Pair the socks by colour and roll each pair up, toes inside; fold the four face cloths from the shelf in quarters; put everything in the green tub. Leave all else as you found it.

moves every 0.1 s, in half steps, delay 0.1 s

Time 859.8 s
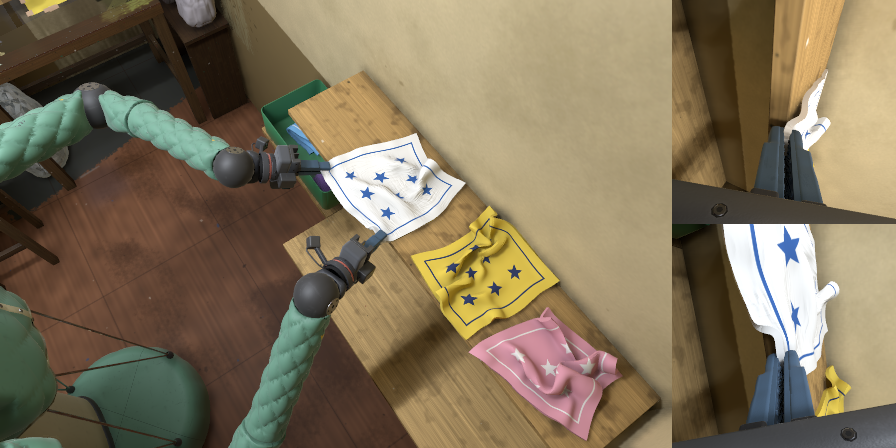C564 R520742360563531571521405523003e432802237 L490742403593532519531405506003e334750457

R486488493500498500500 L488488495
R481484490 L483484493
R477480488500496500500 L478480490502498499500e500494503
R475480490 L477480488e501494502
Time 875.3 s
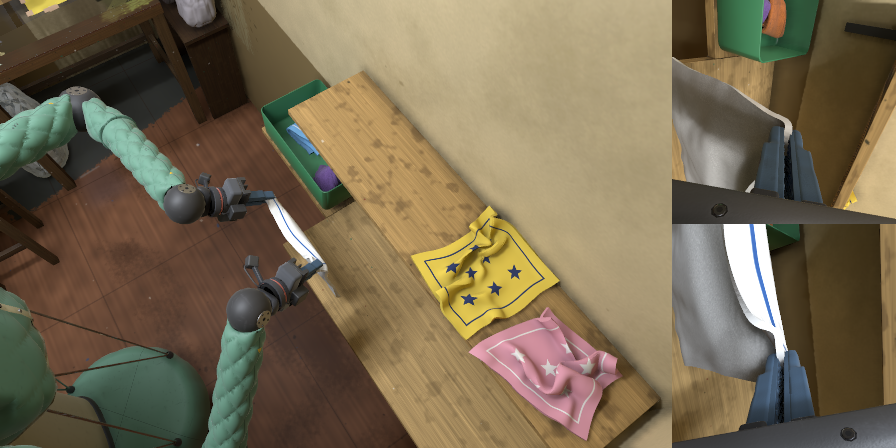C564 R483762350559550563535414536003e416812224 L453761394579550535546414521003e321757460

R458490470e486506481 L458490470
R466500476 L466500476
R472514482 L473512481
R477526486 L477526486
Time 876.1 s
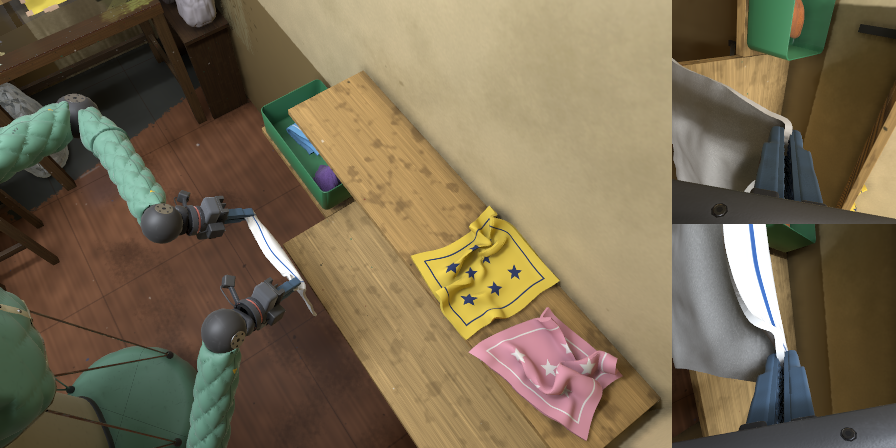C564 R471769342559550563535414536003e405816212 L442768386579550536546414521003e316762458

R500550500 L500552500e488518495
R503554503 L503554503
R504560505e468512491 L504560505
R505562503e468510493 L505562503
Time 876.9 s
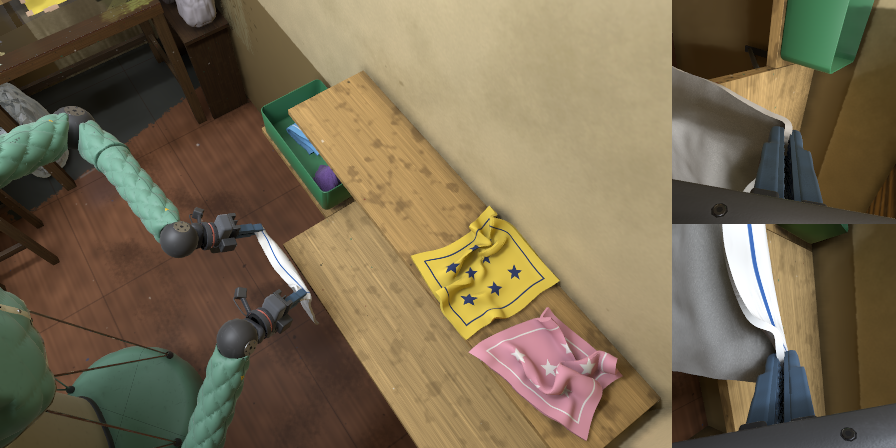C564 R473793343559550563535414536003e392820206 L444792387579550536546414521003e310770455

R501522502 L503522503
R500508500
L497500500
hold
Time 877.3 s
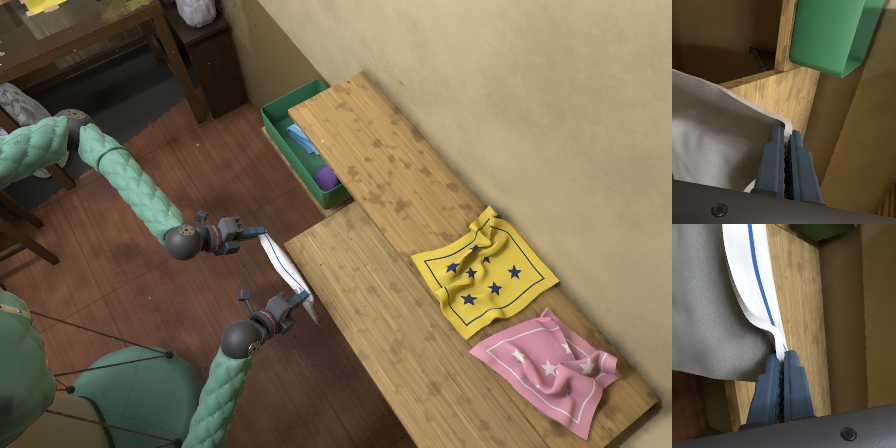C564 R474798344559550563535414537003e390820205 L444797388579550536546414521003e309772454

hold
hold
hold
hold
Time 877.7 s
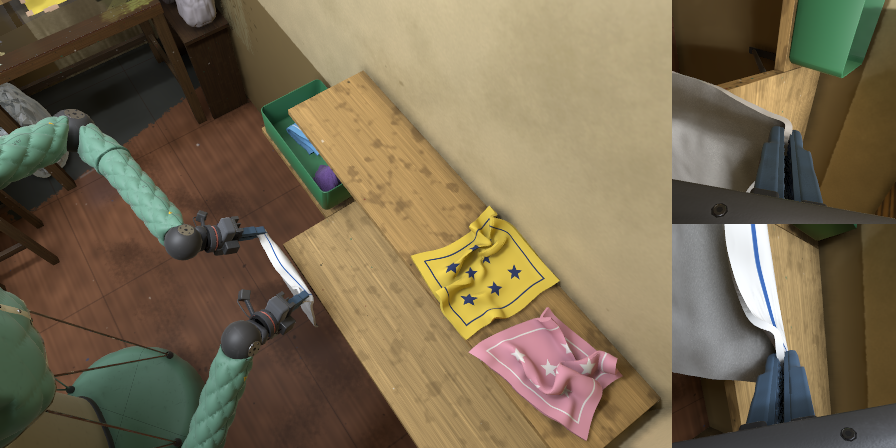C564 R474798343559550563535414537003e390820205 L444797388579550536546414521003e309772454

hold
hold
hold
hold
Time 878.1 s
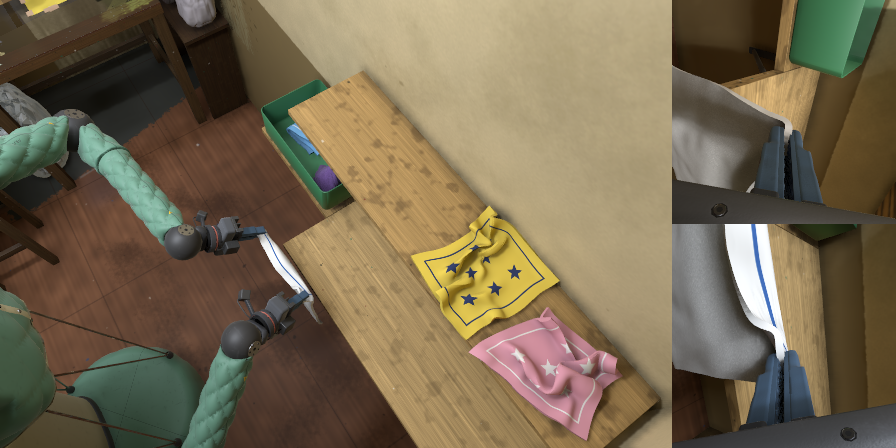C564 R474798343559550563535414537003e390820205 L444797388579550536546414521003e309772454

hold
hold
hold
hold
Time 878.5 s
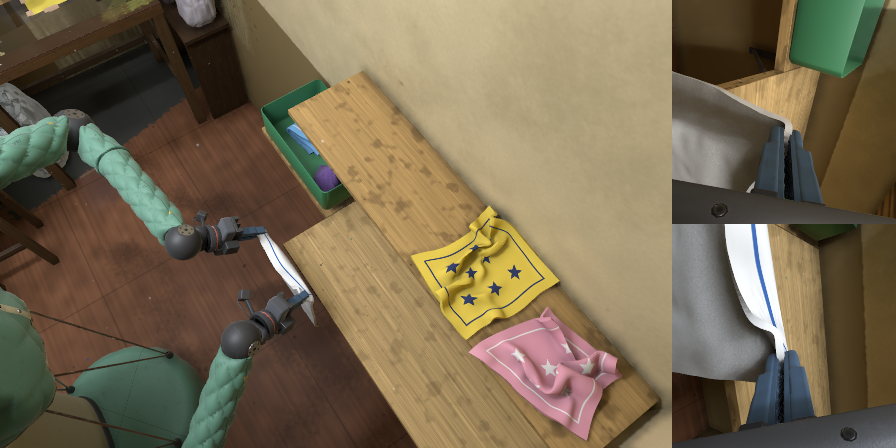C564 R474798343559550563535414537003e390820205 L444797388579550536546414521003e309772454

hold
hold
hold
hold
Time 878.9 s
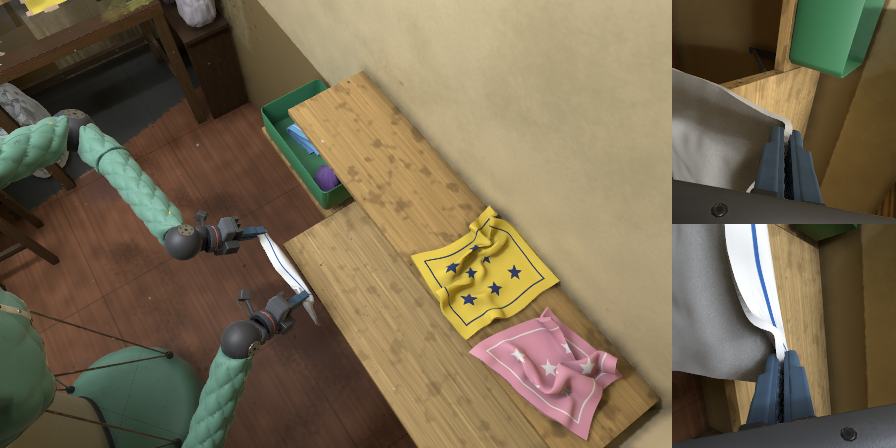C564 R474798343559550563535414537003e390820205 L444797388579550536546414521003e309772454

hold
hold
hold
hold
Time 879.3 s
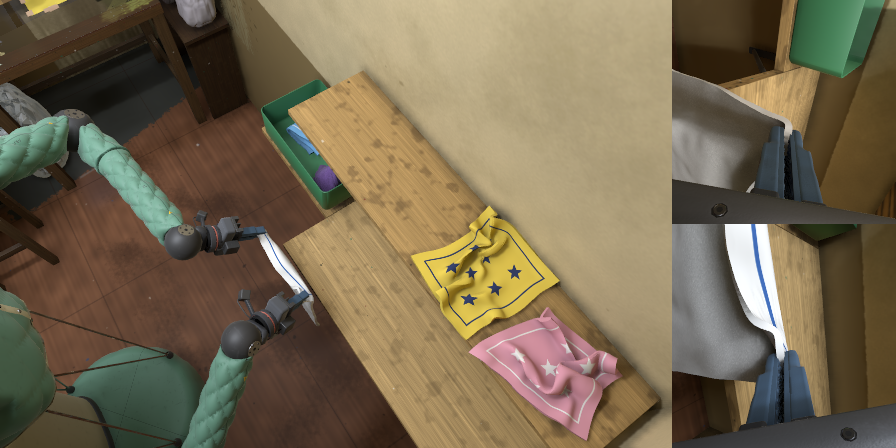C564 R474798343559550563535414537003e390820205 L444797388579550536546414521003e309772454

hold
hold
R498498504 L500498503
R499500508 L501500507
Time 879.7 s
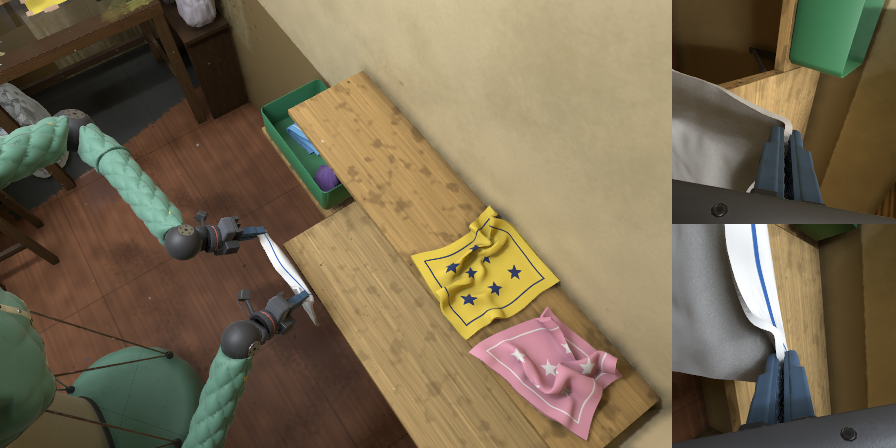C564 R474798344559550563535414537003e390820205 L444797388579550536546414521003e309772454

R502502514 L503502513
R506504516 L506502519
R512504516 L511504519
R517504517 L519504518
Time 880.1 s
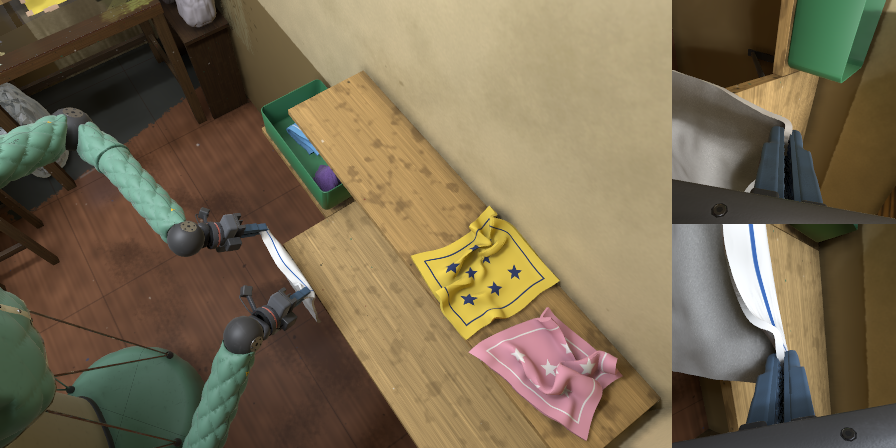C564 R475799347559550563535414537003e391821208 L446798391579550536546414521003e308772455

R528506521 L528506518
R537508524 L537508524
R542508527e527498537 L541508526
R541504526e528498539 L539504527
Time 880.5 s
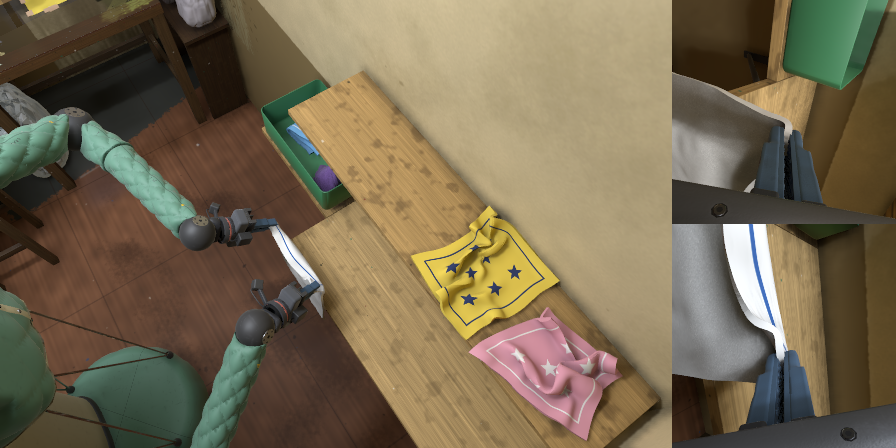C564 R482801352559550563535414537003e395820212 L453800396579550536546414521003e310771454

R537500524 L535500525
R534496524 L534498524e524490500
R534496524 L537496524e526488499
R537496524 L537496524e526490496
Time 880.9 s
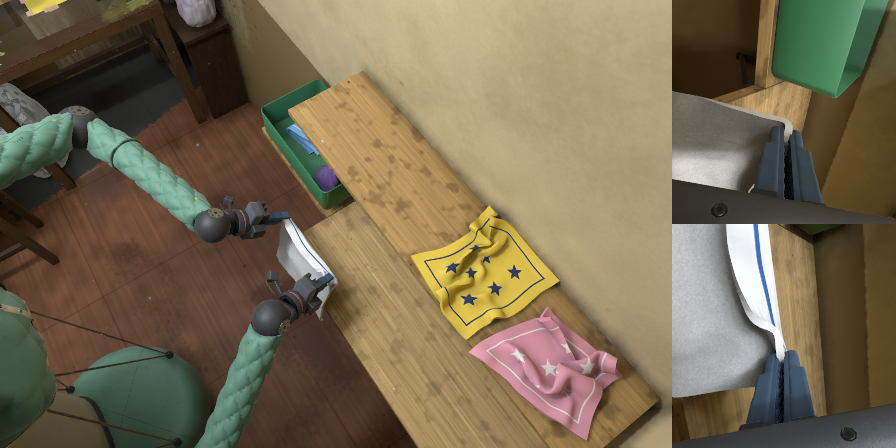C564 R490802357559550563535414537003e400820219 L461801401579550536546414521003e314770454

R538496525 L537498524e526492496
R537496524 L535496525
R535496522 L537494524
R535496522 L534496524
